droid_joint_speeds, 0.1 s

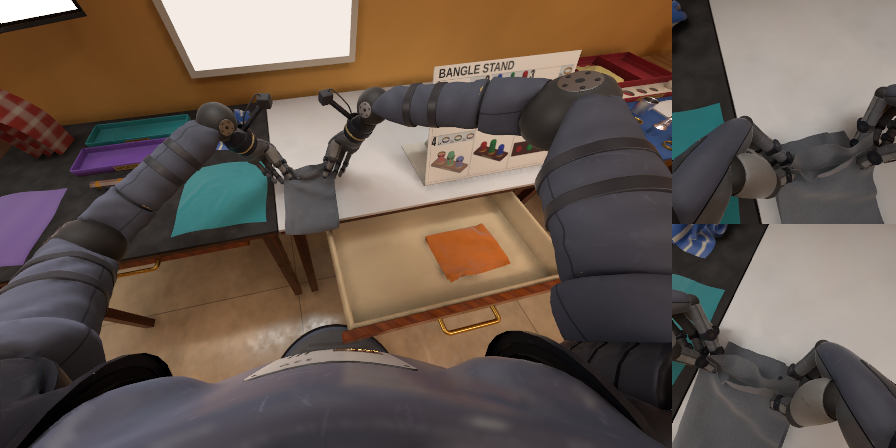R joints 95 21 -114 74 114 -46 51, 587 2 834, -48 43 -76, 87 13 -47, 0, tips 16 38 125, 21 52 126, 3 50 126, -13 47 122, -28 49 109. L joints 56 35 -53 89 68 -77 67, 582 106 836, -32 -56 -76, -88 -13 46, 0, tips 15 -43 124, 23 -53 126, 6 -53 126, -13 -47 122, -28 -49 109. Torso joints 605. Base. Head -3 58. Camera 119 -3 1302, 53 -3 -85, -5 -100 0

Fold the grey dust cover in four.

[-0.10, -0.06, 0.03, -0.16, 0.02, -0.01, -0.10, 1.00, 0.000, 0.000, 0.000, 0.000, 0.000, 0.000, 0.000, 0.000, 0.000, 0.000, 0.000, 0.000, 0.000, 0.000, 0.000, -0.02, -0.04, -0.01, -0.13, -0.02, 0.07, -0.09, 1.00, 0.000, 0.000, 0.000, 0.000, 0.000, 0.000, 0.000, 0.000, 0.000, 0.000, 0.000, 0.000, 0.000, 0.000, 0.000, 0.000, 0.000, 0.000, 0.00, 0.00, 0.00]
